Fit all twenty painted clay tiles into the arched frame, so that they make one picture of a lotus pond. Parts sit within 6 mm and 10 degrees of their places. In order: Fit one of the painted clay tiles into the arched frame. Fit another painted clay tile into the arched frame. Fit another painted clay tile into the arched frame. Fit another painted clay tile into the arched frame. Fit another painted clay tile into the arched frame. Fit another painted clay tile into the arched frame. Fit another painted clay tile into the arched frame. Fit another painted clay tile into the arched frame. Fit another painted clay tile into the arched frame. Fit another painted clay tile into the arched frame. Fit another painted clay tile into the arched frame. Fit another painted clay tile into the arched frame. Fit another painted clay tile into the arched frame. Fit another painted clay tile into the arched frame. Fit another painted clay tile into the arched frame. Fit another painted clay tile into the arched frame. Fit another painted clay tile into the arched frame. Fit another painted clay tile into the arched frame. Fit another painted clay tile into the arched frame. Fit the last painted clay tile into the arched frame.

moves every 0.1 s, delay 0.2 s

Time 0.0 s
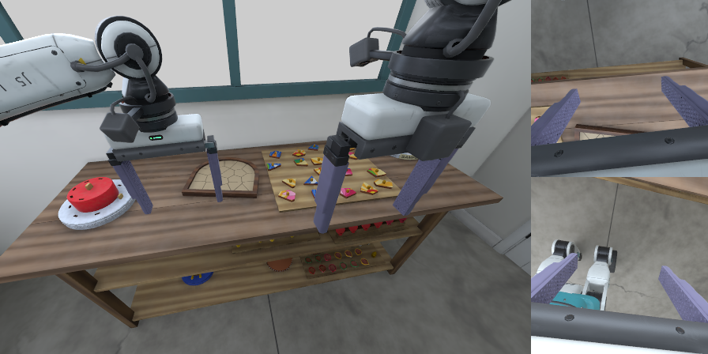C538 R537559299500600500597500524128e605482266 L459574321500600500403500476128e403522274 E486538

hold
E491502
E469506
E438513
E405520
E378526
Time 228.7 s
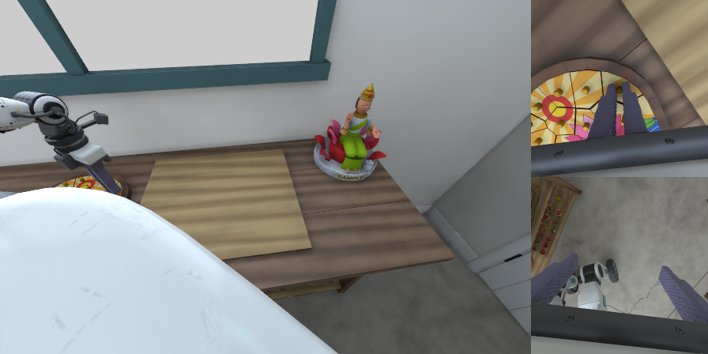C547 R611582228500600500549500413128e610514153 L385618345500600500592500461011e373525276 E536547

hold
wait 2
L500493500
L500485499e499501494
L502477497
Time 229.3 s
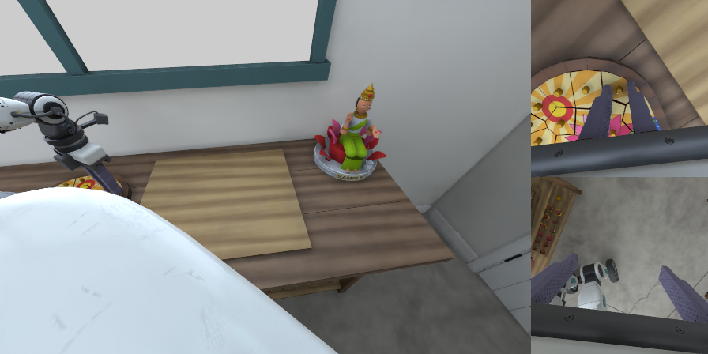C547 R611582228500600500549500413128e610514153 L385618345500600500592500461024e373525276 E536547

L504472495500500500540
L507467491500500500540
L510464487500501500540
L511464485500500500540e499496483
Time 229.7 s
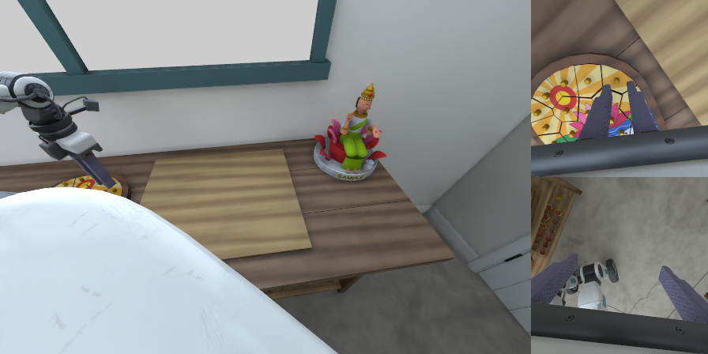C547 R611581228500600500549500413128e610514153 L386607344500600500592500461024e373524272 E536547

L512467484499500500536
L511473485
L510480488
L507485492
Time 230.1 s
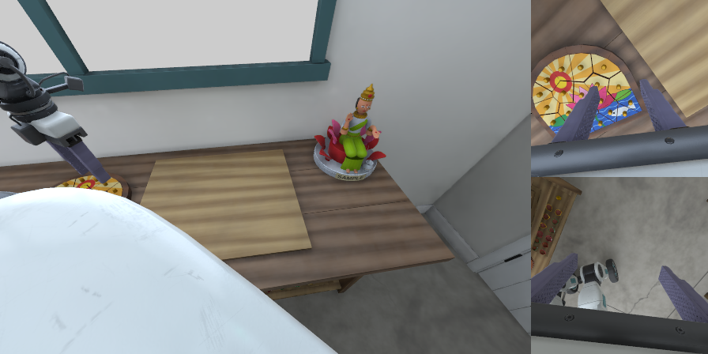C547 R611582228500600500549500413128e610514153 L391592337499600500592501461066e373521265 E536547

L504490495
L501495498
L500499499
hold
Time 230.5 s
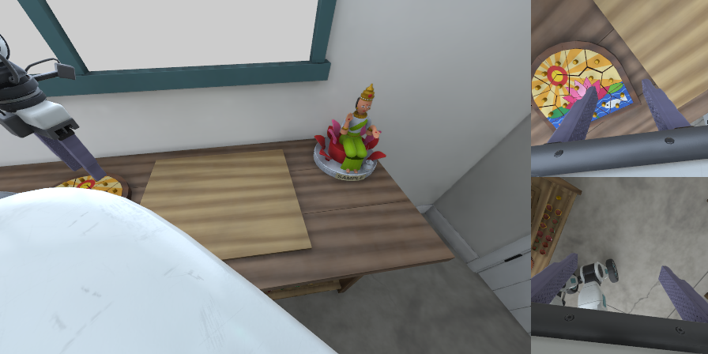C547 R611582228500600500549500413128e610514153 L394586334500600500592500460070e373520262 E536547

hold
hold
hold
hold
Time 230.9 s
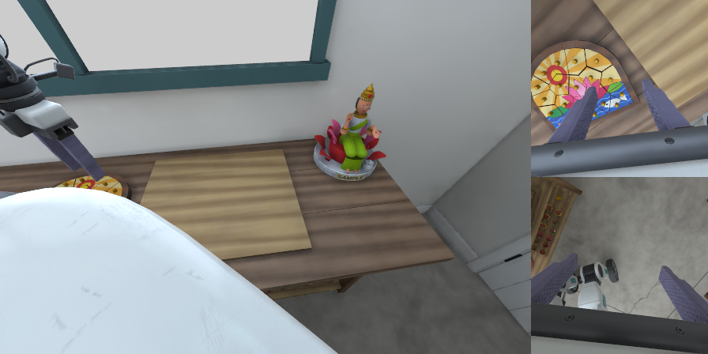C547 R611582228500600500549500413128e610514153 L394586334500600499592500461070e373519262 E536547

hold
hold
hold
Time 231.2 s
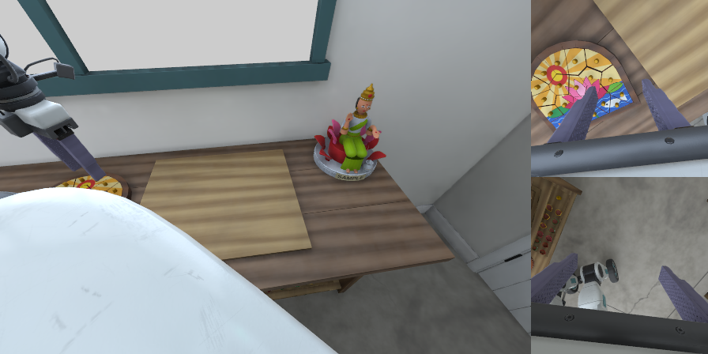C547 R611582228500600500549500413128e610514153 L394586334500600499592500460070e373520262 E536547

hold
hold
hold
hold
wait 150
done
